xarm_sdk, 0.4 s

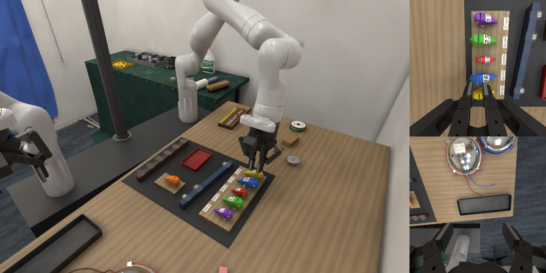R 419 -443 272, 0 0 -100, 0 -100 0, 85. L 615 61 111, 2 -18 -98, -99 -11 0, 16. Camera 859 -437 576, -55 61 -56, 75 66 -1
right.set_servo_cartesian([418.9, -443.2, 272.2, -180.0, 0.0, 0.0])
right.set_gripper_position(849)
left.set_servo_cartesian([614.9, 60.8, 111.2, -179.8, -10.2, -83.6])
left.set_gripper_position(159)

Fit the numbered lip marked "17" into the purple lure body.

right.set_servo_cartesian([418.9, -443.4, 272.2, -180.0, 0.0, 0.0])
left.set_servo_cartesian([615.2, 60.6, 105.3, -180.1, -9.8, -83.5])
